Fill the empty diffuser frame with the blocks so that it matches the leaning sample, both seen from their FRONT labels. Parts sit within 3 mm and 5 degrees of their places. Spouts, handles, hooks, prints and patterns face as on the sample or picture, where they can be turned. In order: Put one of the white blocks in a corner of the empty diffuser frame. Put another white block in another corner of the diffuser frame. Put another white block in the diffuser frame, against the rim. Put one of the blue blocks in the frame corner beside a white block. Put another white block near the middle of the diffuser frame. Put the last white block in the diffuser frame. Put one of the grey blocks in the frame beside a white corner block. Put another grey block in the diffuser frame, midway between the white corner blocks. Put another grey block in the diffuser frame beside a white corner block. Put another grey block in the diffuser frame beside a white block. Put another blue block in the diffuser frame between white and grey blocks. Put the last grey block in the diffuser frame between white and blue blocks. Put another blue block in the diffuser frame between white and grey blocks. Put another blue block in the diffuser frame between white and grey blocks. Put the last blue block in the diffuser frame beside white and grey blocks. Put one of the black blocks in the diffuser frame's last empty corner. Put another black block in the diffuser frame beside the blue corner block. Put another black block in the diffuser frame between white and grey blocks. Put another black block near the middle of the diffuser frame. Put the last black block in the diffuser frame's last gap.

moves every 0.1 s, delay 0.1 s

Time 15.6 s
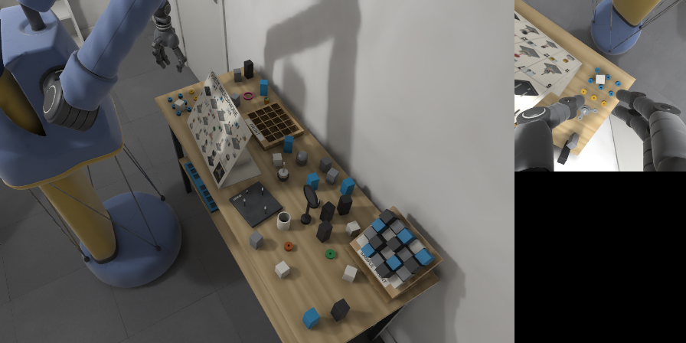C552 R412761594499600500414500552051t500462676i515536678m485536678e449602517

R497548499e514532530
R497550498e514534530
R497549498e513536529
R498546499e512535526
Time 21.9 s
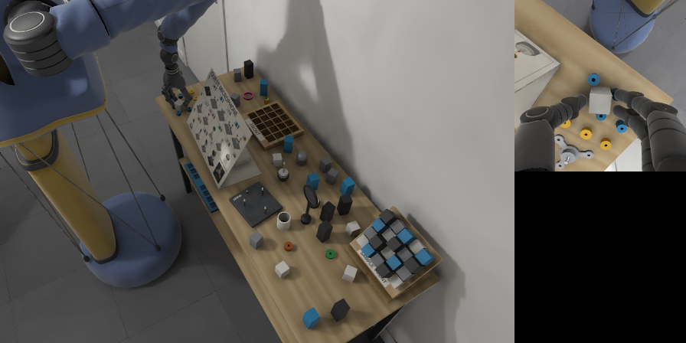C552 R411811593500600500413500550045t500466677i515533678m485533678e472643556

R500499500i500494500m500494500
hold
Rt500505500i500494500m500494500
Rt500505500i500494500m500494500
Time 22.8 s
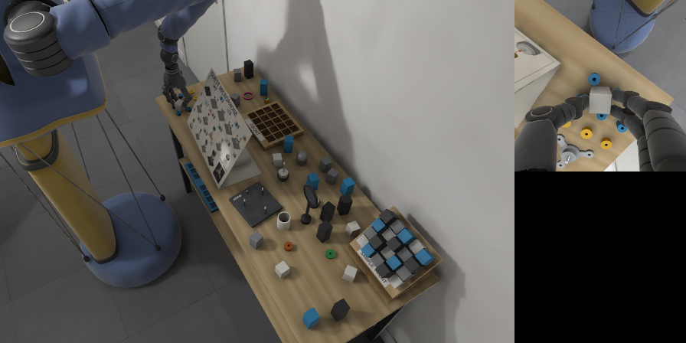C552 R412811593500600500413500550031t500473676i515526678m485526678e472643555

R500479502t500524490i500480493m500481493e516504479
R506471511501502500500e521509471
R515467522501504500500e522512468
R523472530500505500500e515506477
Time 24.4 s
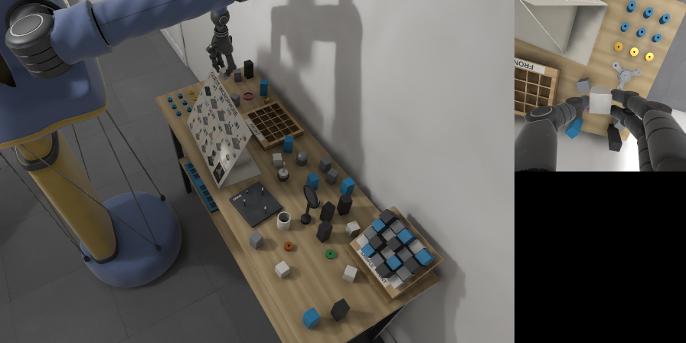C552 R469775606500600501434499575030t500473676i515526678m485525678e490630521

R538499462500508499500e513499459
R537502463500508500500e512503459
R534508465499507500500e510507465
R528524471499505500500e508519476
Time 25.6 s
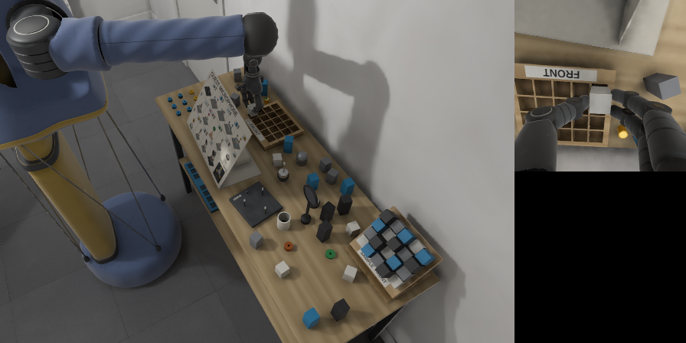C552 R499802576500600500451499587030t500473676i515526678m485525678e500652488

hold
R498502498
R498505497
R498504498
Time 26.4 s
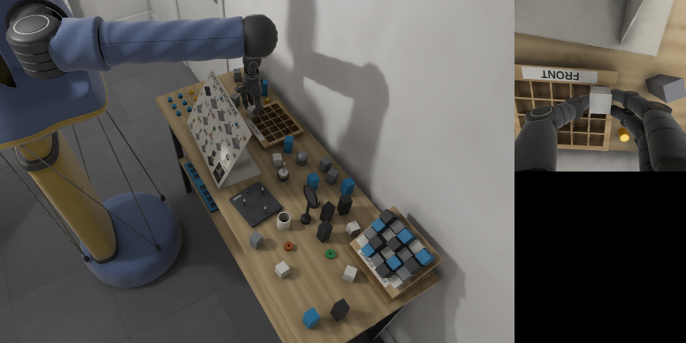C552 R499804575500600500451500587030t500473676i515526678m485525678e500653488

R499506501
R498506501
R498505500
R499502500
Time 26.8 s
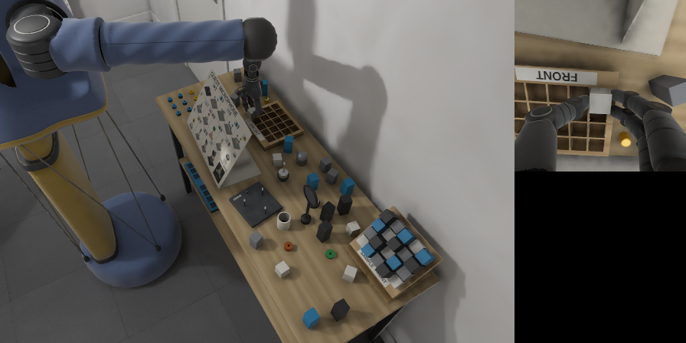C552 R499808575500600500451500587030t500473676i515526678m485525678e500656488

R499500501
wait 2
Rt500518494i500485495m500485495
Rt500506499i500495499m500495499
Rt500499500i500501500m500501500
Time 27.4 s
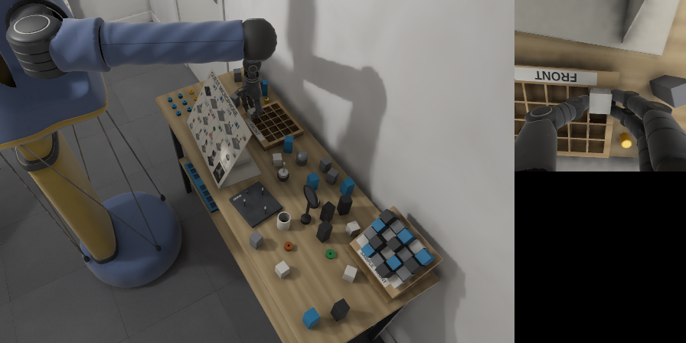C552 R499808575500600500451500587030t500473676i515526678m485525678e500657488

Rt500498500i500502500m500502500
Rt500497499i500503500m500503500
Rt500497500i500504500m500504500
Rt500498500
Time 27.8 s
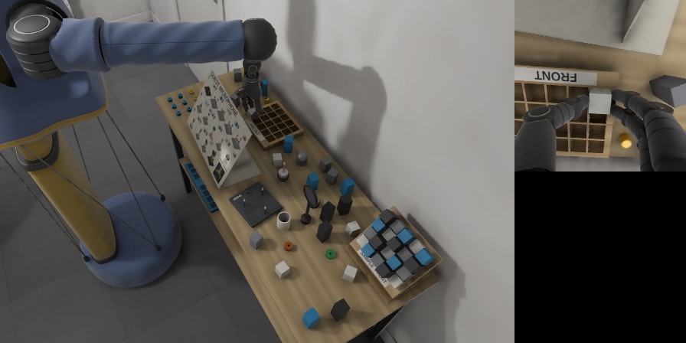C552 R499808575500600500451500587036t500470676i515528678m485528678e500657488

Rt500499500i500503500m500503500
R499497500t500497500i500504500m500504500
R499488500t500494500i500506500m500506500
R499478498500499500500
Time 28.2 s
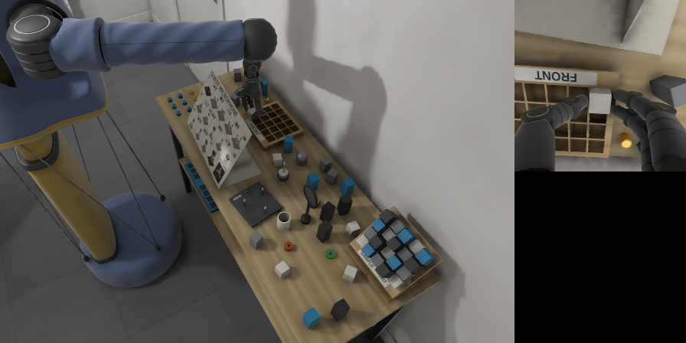C552 R499808575500600500451500587043t500467676i515532678m485532678e500657488

R503473489500494500500
R508474479500489500500
R511481473500486500500e503490470
R512489469500484500500e503498466
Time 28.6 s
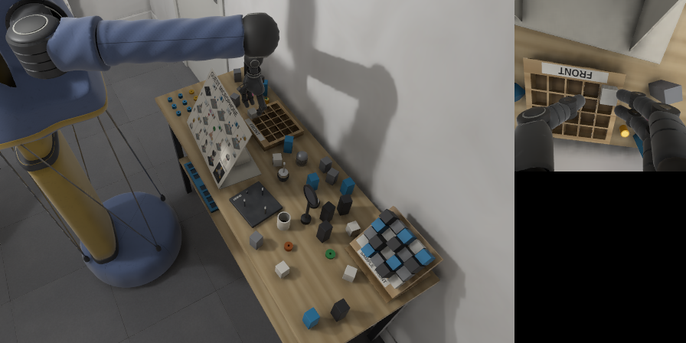C552 R501797569500600501441499581052t500462676i515537678m485536678e501649481

R513493468500483500500
R512493469499483500500e501499469
R512493469499483500500e500506465
R513493468500483500500e499499466
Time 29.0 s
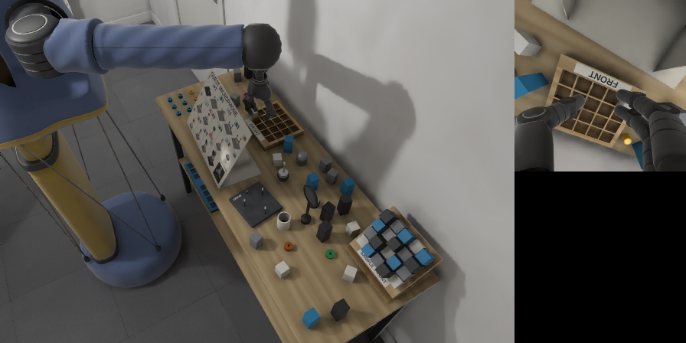C552 R507794554500600501422500563052t500462676i515537678m485537678e502647467

R513493468500483500500e498492472
R512493468499483500500
R511495468499483500500
R513494469500483499500e495508464
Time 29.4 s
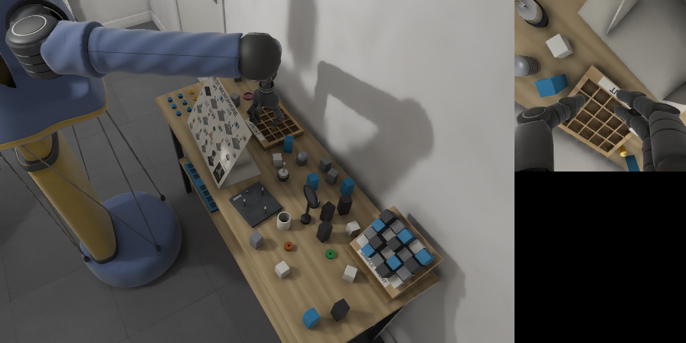C552 R513792540500600501408499540052t500462676i515537678m485537678e501644453

R513497467500484499500e495509466
R512499467500484500500
R513501469500483500500
R511510468499483500500e494517472
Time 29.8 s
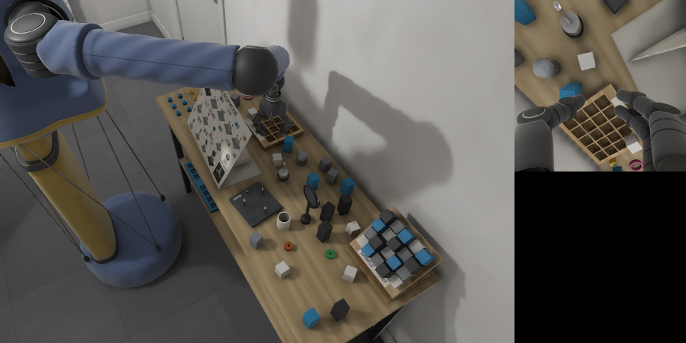C552 R519791525500600501401500515052t500462676i515537678m485537678e499644439

R512514471499484499500e494525474
R510521473500486500500e493528477
R508520480500489500500e495522485
R504518486500492499500e498513495
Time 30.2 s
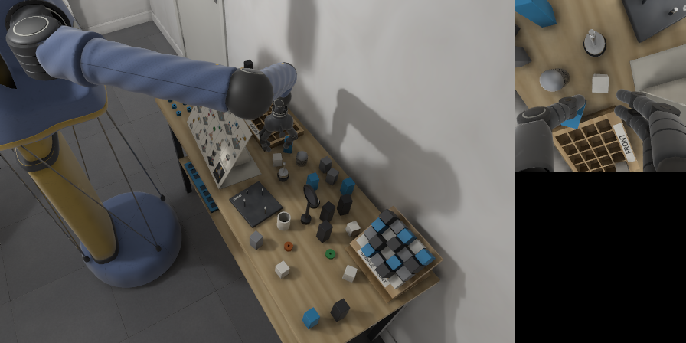C552 R525799512499600501400499492052t500462676i515537678m485537678e496652428

R502509494e499506498
hold
hold
hold
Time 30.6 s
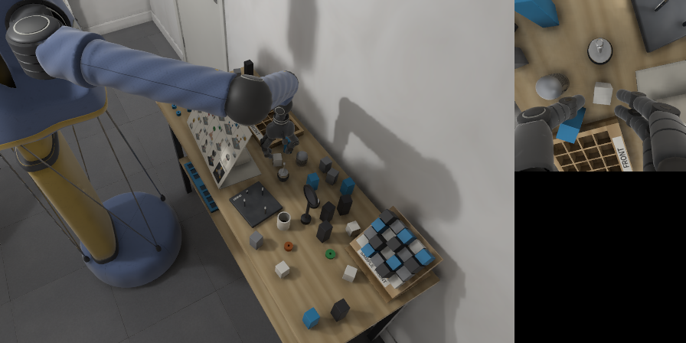C552 R526803510500600501401500486052t500462676i515537678m485537678e495655426

hold
hold
R497506500500502500500
R495513499500504500500t500503501i500497500m500497500
R496514499500503500500t500505499i500495499m500495499
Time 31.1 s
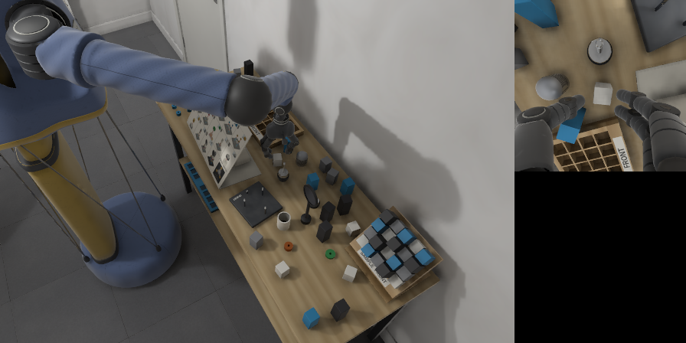C552 R526804510500600501401500488052t500462676i515537678m485537678e495656426

R498512500t500502500i500497500m500497500
R499508501
R499505501
hold
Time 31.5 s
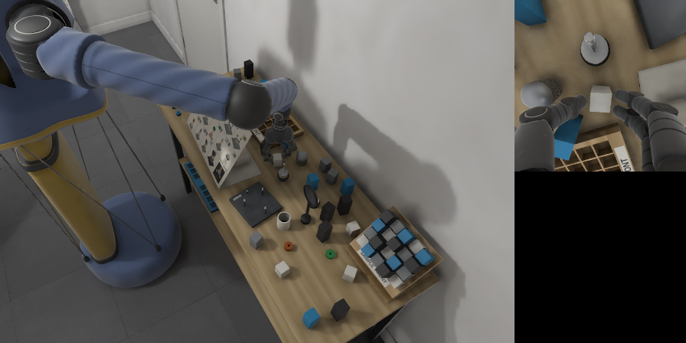C552 R525810509500600501400500490045t500465676i515533678m485533678e495660427

hold
Rt500504500i500495500m500495500
Rm500494500
Rt500505500i500494500
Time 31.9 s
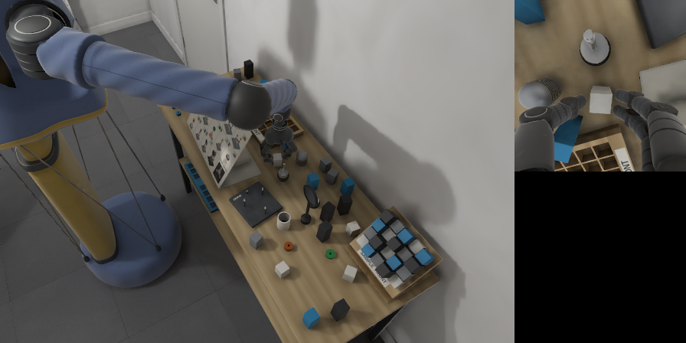C552 R525811509500600501400500490045t500466676i515533678m485533678e495660427

Rt500505500i500494500m500494500
Rt500504500i500494500m500494500
Rt500499500i500494500m500494500
Rt500505499i500496499m500496499
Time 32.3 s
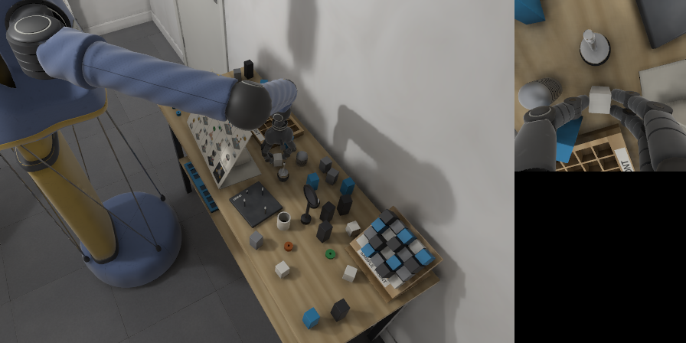C552 R525811509500600501400500490033t500471677i515527679m485526679e495660427

Rt500515495i500490496m500490496
Rt500525491i500485494m500485494
Rt500525490i500483493m500483493
R499497501t500525491i500482494m500482494
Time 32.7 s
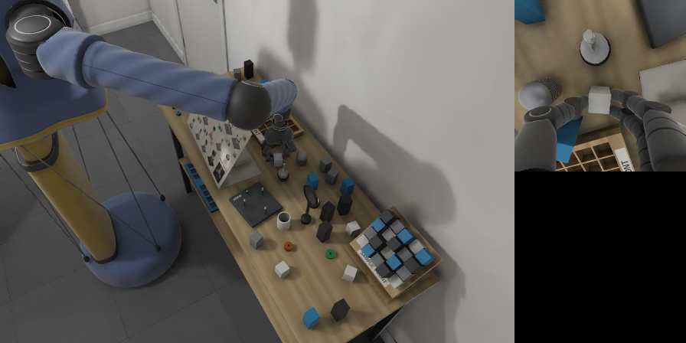C552 R525811509500600501400500490031t500472676i515525678m485525678e495660427

R498489501t500524491
R498480503500499500500
R498470507500497500500
R497461512499496500500e502478504
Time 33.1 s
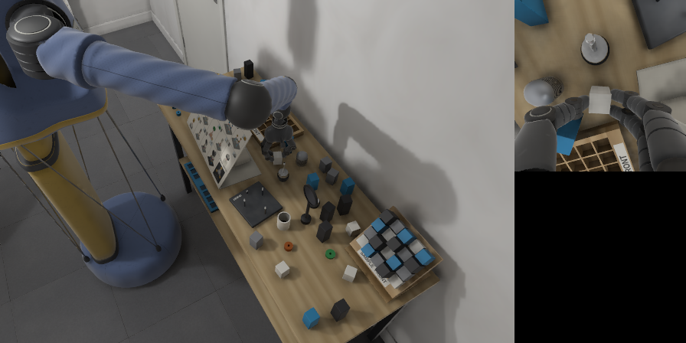C552 R525807510500600501401500490030t500473676i515525678m485525678e495658426

R495457518499493500500e504475510
R494459525500490500500
R491473533500487500500
R491488539499485500500
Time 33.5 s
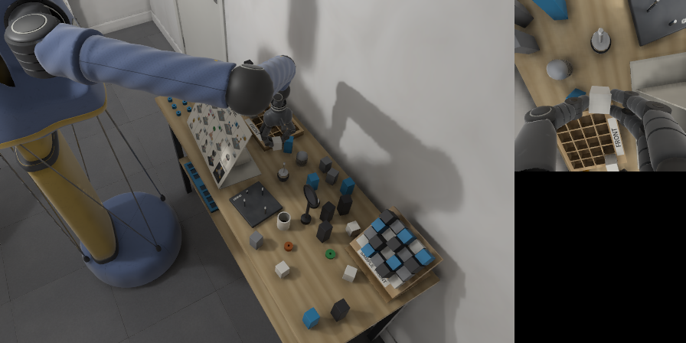C552 R523790517500600501402501479030t500473676i515525678m485525678e496648428

R491505539499485500500e509504540
R492515536500486500500e508508537
R493516527500489500500
R495511518500493500500
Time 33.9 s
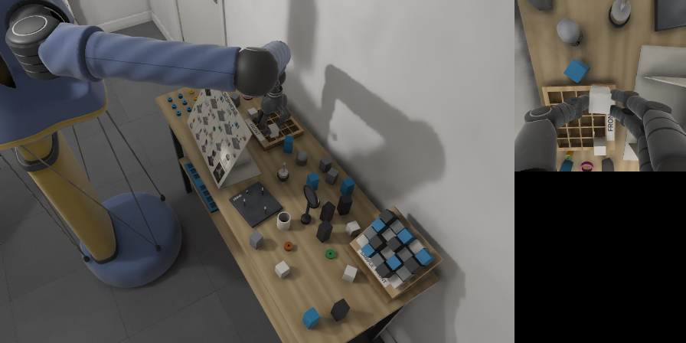C552 R520791534500600500409500458030t500473676i515525678m485525678e500648444

R495506509501496500500
hold
hold
hold
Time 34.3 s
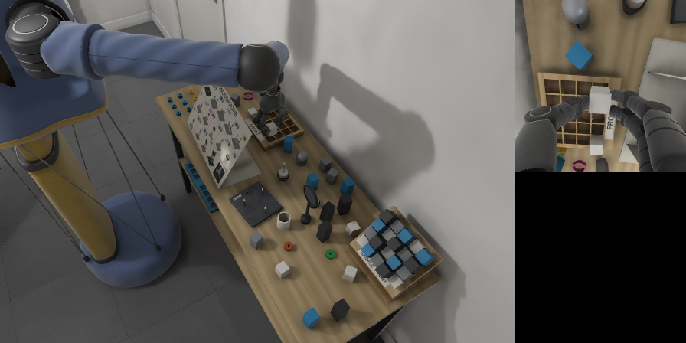C552 R519795539500600501413500451030t500473676i515525678m485525678e501650449

R498502501
R497506502499500500500
R498511501
R499515501
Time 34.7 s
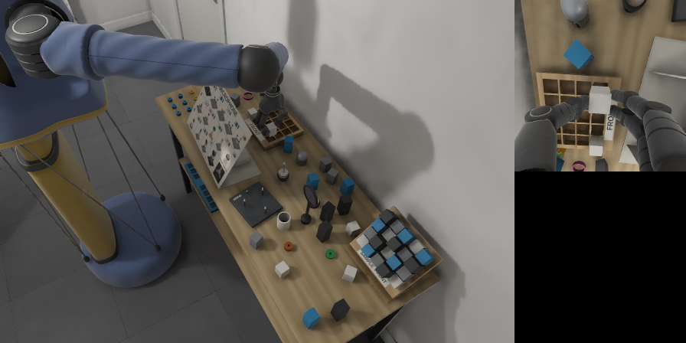C552 R518796539500600500413500451030t500473676i515525678m485525678e501651450

R498515500
R498512500
R499509501
R499507501
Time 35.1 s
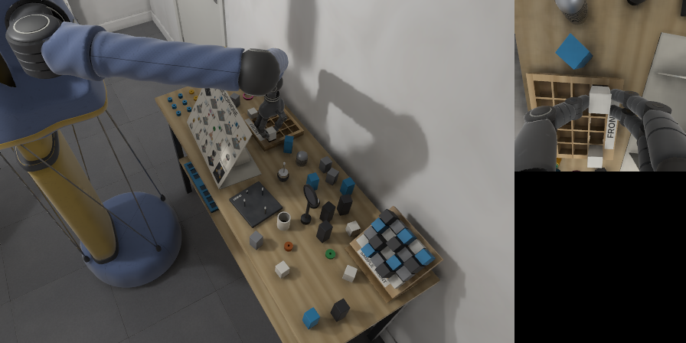C552 R518803539499600500413500451030t500473676i515525678m485525678e501655452

R498506500
R499506500
R499506500
R499505501
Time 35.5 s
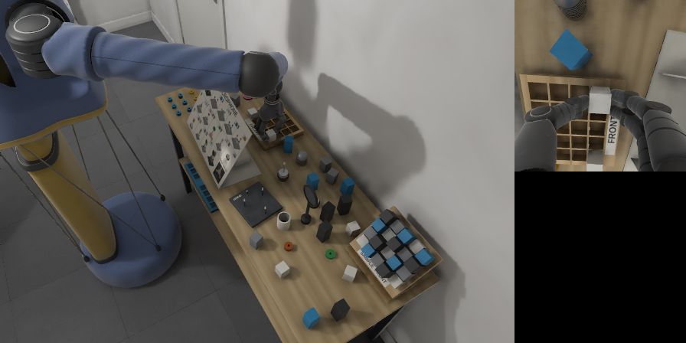C552 R518807539500600500413500451030t500473676i515525678m485525678e501658452

Re500502503
hold
hold
hold
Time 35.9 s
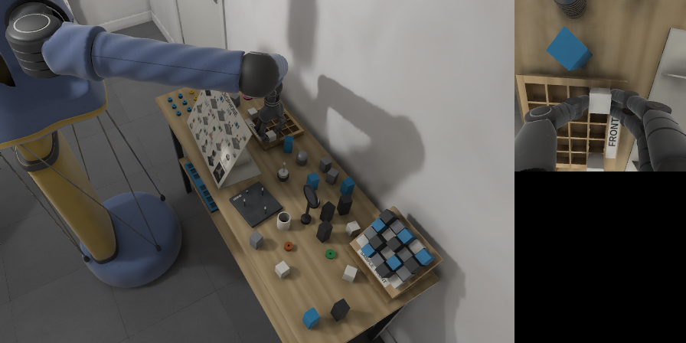C552 R518808539500600500413500451030t500473676i515525678m485525678e501658453

Rt500518494i500486495m500486495
Rt500506499i500495499m500495499
Rt500499500i500501500m500501500
Rt500498500i500502500m500502500
Rt500497500i500503500m500503500
Rt500497500i500503500m500503500
hold
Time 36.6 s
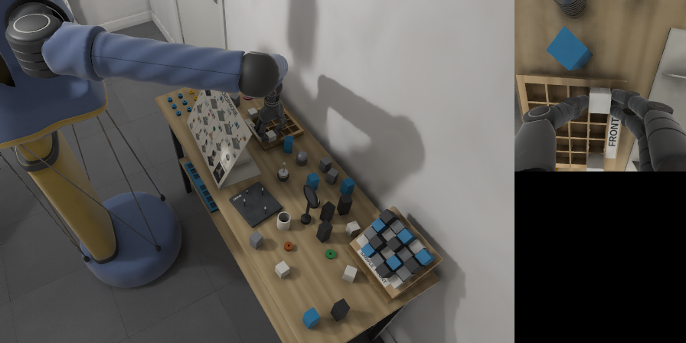C552 R518808539500600500413500451035t500470676i515528678m485527678e501659453

R499499500t500499500i500503500m500503500
hold
hold
R498496500t500496500i500504500m500504500
R498486500t500494500i500505500m500506500
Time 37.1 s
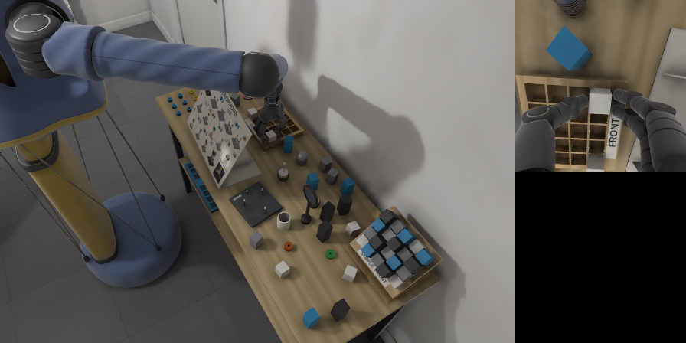C552 R518808539500600500413500451041t500468676i515531678m485531678e501659453

R500475499500501500500t500495500i500505500
R504467489500502501500
R507464478501504501500
R513466467502506500500e494480460
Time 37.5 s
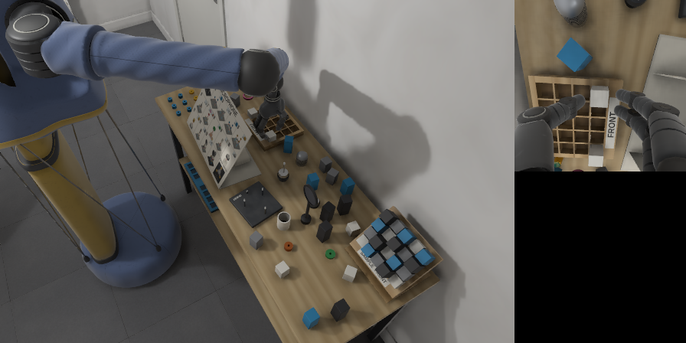C552 R519799537499600500412500452051t500462676i515536678m485536678e500653448

R516471458503507501500
R517474456503508501500
R518474456503508501500e486487455
R517475456502508501500
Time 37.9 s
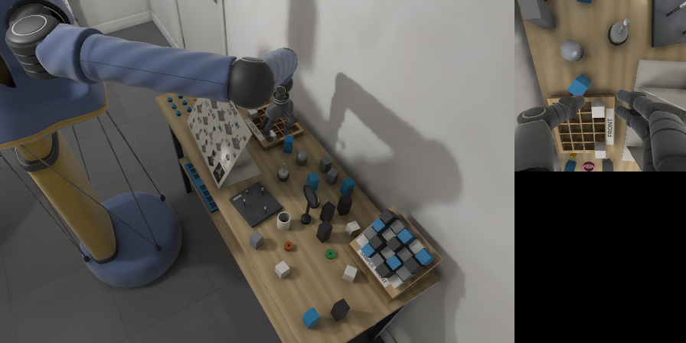C552 R526786520499600505408501462052t500462676i515537678m485537678e496645427

R518474456502508500500
R517475456503508500500
R517474456503508500500
R517475455502508500500e480493463
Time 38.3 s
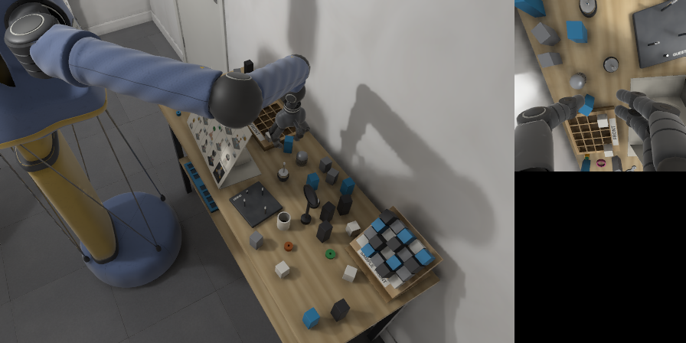C552 R535775500499600510404502474052t500462676i515537678m485537678e488640407

R518474456502508500500e480493466
R517474456502508500500e479494467
R517474456503508500500e479497469
R517475456503508499500e480497473
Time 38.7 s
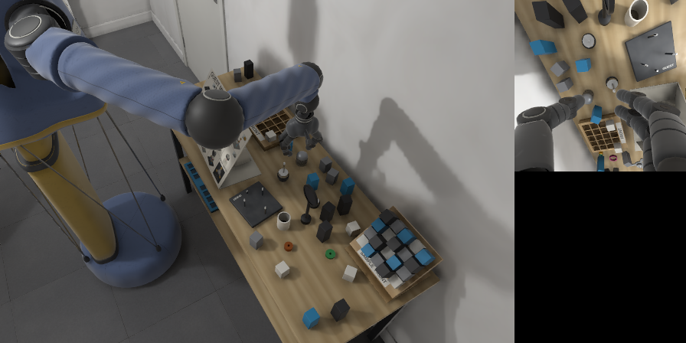C552 R543765480501599514401503486052t500462676i515537678m485537678e478637391

R517477455502508499500e480498474
R518484453502508499500e481503476
R519491452503509499500e483506479
R520496451503509499500e485507482
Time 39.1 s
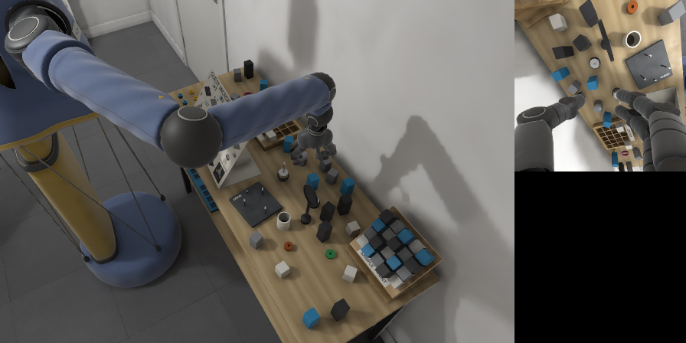C552 R551756459504598519400504499052t500462676i515537678m485537678e468636377

R519499451502509499500e487507485
R519499451502509499500e489507488
R519497450503509498500e489506489
R519497450503509498500
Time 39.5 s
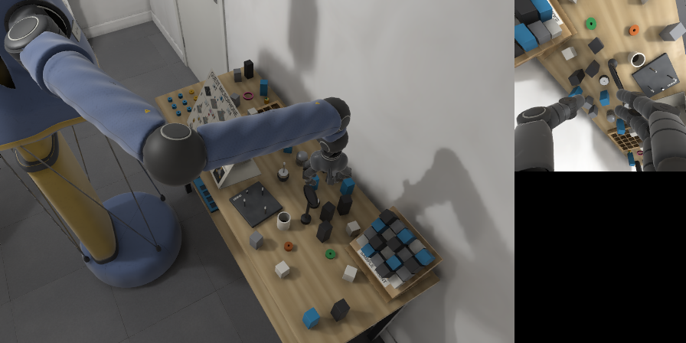C552 R560755437507597522401504513052t500462676i515537678m485537678e461639370

R518499451502509498500
R518509454502509498500
R516520458502508498500
R514529462501507498500
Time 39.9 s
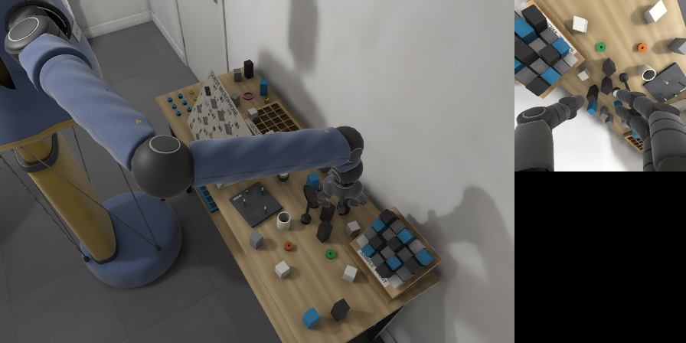C552 R569757415512596526404505526052t500462676i515537678m485537678e457642365

R513536466501506498500e509514507
R512539469501506497500e510514509
R512539469501506497500
R511540468502506498500
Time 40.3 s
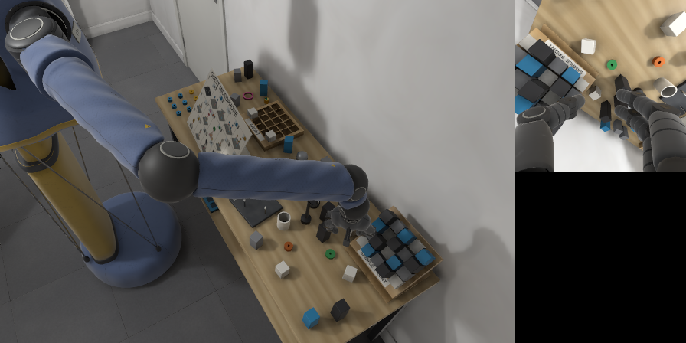C552 R576773399517595527407506536052t500462676i515537678m485537678e459647367

R510541470502506498500
R509540474501506497500
R507538479500505498500
R503532489500503498500
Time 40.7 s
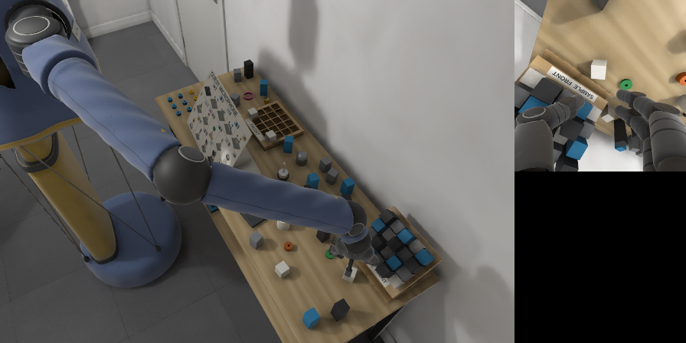C552 R582791385521594528410507544052t500462676i515537678m485537678e463657372

R500525498
R498513502
R498503502
hold
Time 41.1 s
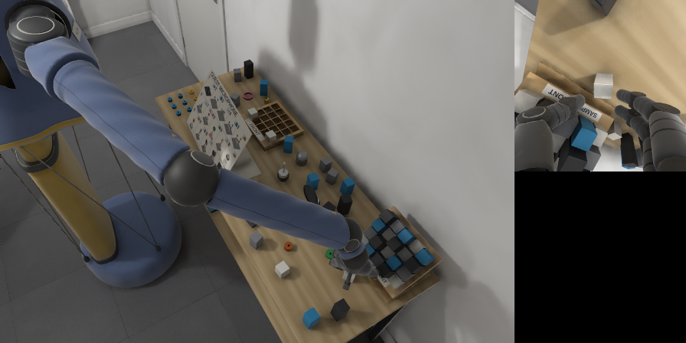C552 R583803382523593528412508546052t500462676i515537678m485537678e466664375

R498498501
hold
hold
hold
R498497501
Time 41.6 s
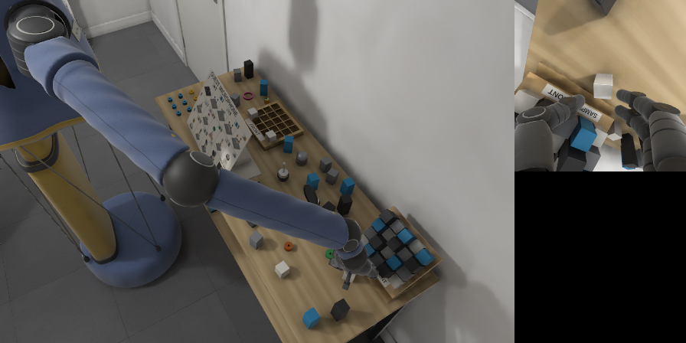C552 R583803382523593527412508546052t500462676i515537678m485537678e466664375

hold
hold
hold
R497505500
R496513499500499500500t500503500i500497500m500497500
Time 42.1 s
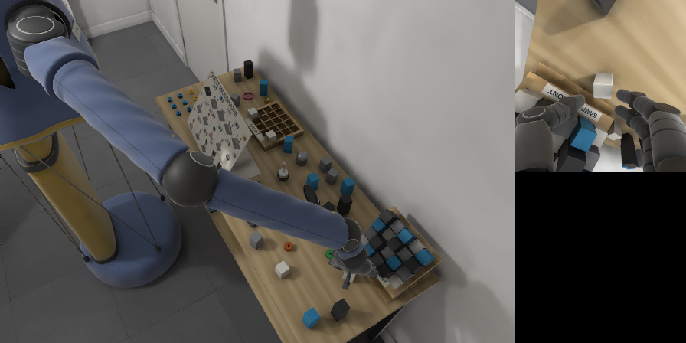C552 R583803382523593527412508546052t500462676i515537678m485537678e465664375

R497515500t500505499i500495499m500495499
R498511501t500502500i500497500m500497500
R498507501t500506499i500495499m500495499
R499503501t500499500i500501500m500501500
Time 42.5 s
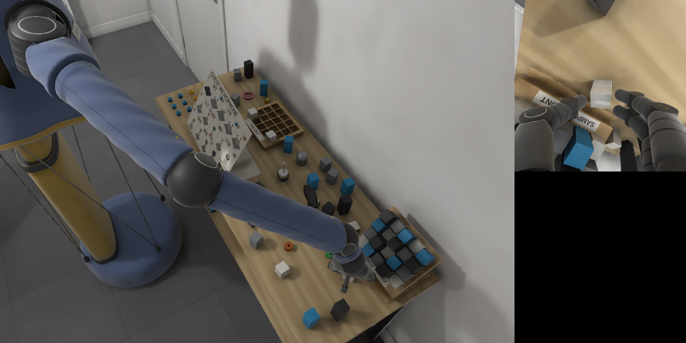C552 R583809381523593528411508545045t500466676i515533678m485533678e467668377

R498501501i500501500m500501500
hold
hold
Rt500503501i500496500m500496500
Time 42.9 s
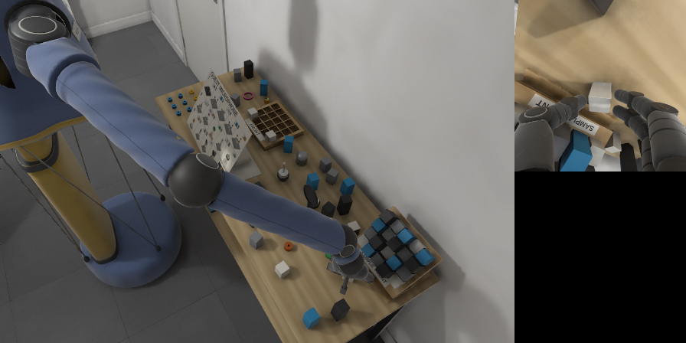C552 R583811381523593528411508545046t500465676i515533678m485533678e467669378

Ri500495500m500495500
Rt500504500
Rt500505500i500495500m500495500
Rt500505500i500495500m500495500
Rt500505500
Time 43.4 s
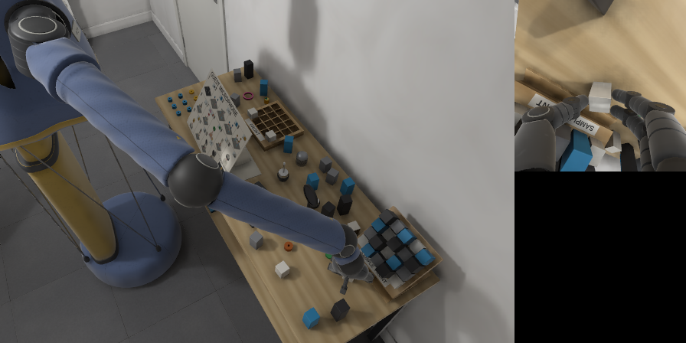C552 R583811381523593528411508545037t500469676i515528678m485528678e467669378

Rt500501500i500499500m500499500
Rt500509497i500494498m500494498
Rt500518493i500487495m500487495
Rt500525490i500481493m500482493
R499496501t500523491i500482494m500482494
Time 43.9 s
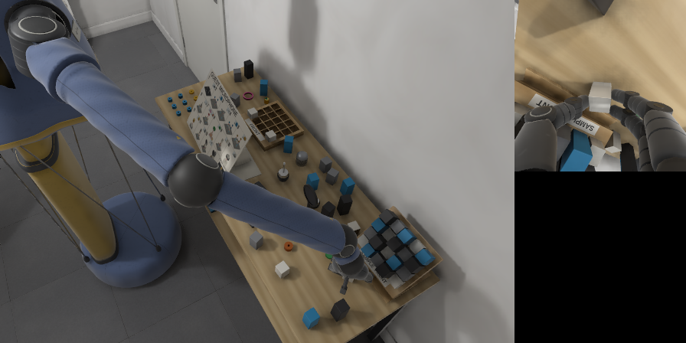C552 R583811381523593528411508545031t500472676i515526678m485526678e467669378

R499487501t500523491i500482494m500482494
R498476503
R498463506e500482496
R499454509500501500500
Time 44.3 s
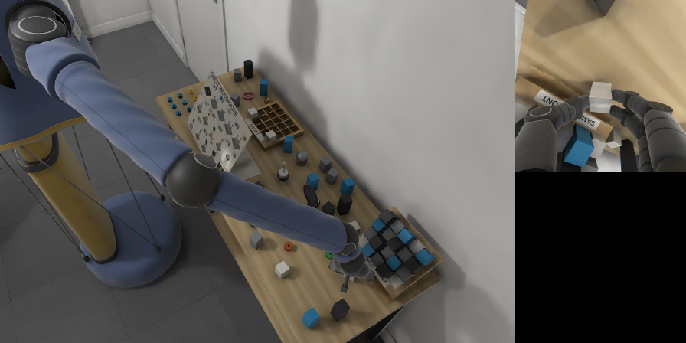C552 R583806382523593528411508545030t500473676i515526678m485526677e466666376

R499448512
R499446514500501501500
R500446519500502501500
R501449524500502501500
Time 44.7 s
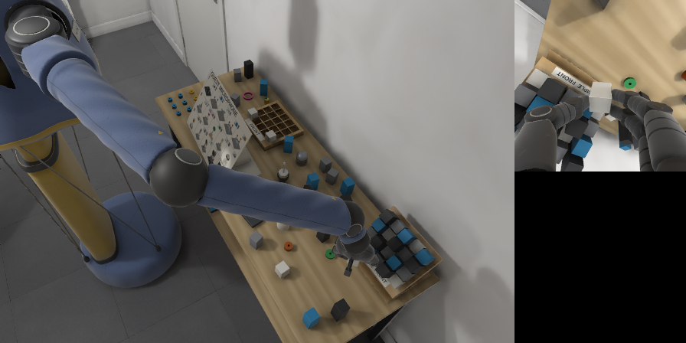C552 R583785387524593527412509547030t500473676i515526678m485526677e461654369

R501459535500503501500
R501470545500504500500
R501478551500505500500
R501483553501505501500e514492514
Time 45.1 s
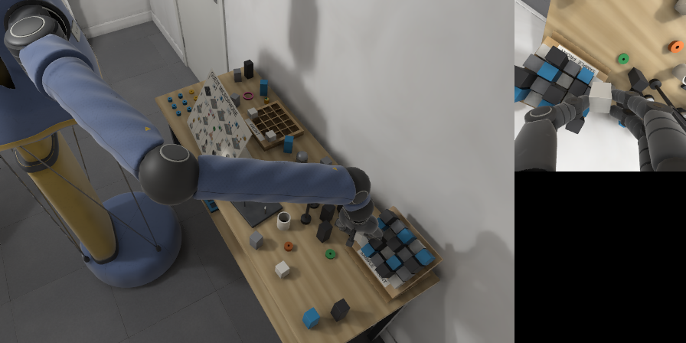C552 R584768401525593526415509551030t500473676i515526678m485526677e458648366

R501486555501504501500
R502487555500504500500
R501495555500505500500
R500504554501505500500
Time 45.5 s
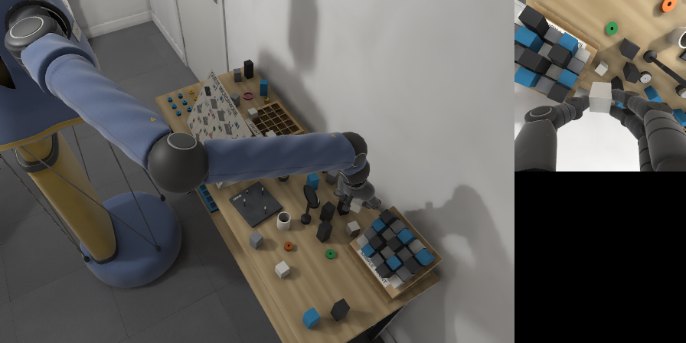C552 R585762425526593524419508557030t500473676i515526678m485526677e463645371

R500508554501505500500
R499509554500505500500e522504527
R497508555500505500500e522503527
R495508555500505500500e521506527
